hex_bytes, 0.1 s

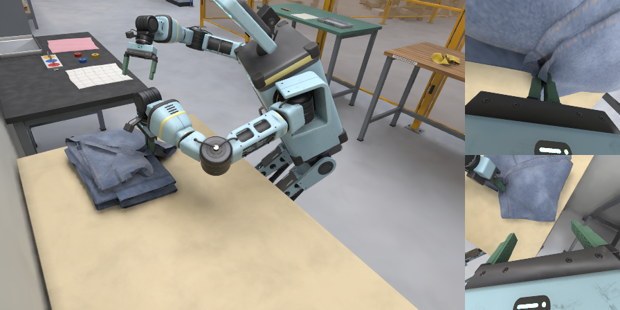R -362 506 1233, -14 83 -55, -97 -1 24, 110. L -267 675 951, -7 99 9, -63 -11 77, 7. Base. Camera 750, 4 59 81, 100 -6 0

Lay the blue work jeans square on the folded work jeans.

8008008008008008000088018027C67D87F87FEF21800800800
